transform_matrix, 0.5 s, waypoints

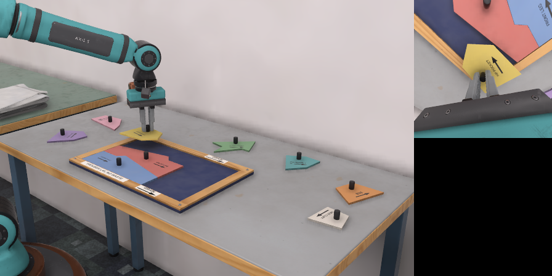R 457 -282 65, 0 0 -100, -76 65 0, 13. Camera -720 -1169 586, 81 46 -36, 50 -87 0
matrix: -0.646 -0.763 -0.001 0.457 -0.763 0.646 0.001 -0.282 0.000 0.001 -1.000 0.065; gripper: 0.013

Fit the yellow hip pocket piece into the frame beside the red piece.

matrix: -0.549 -0.836 -0.002 0.453 -0.836 0.549 0.002 -0.282 0.000 0.003 -1.000 0.043; gripper: 0.000
